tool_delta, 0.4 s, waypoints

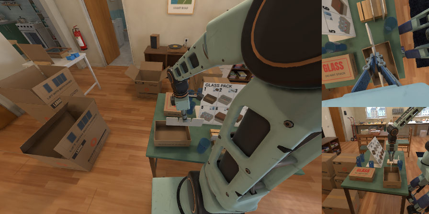R 134 476 374, 25 97 -1, -5 1 -100, 4. Base. Camera 667, 0 72 70, 100 0 0

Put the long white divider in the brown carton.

R433503501500500497496
